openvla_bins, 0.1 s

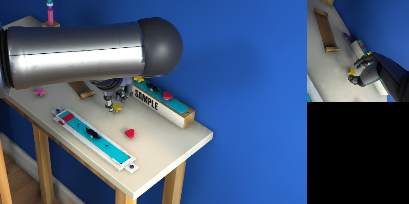R -89 2 1211, -6 76 65, 48 -54 69, 28, tips 13 19 104, 19 60 105, 5 61 105, -8 34 55. Base. Camera 1612, 6 -76 -65

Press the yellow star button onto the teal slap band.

128 129 129 128 128 128 76 128 129 129 128 127 128 128 128 128 128 128 128 128 128 128
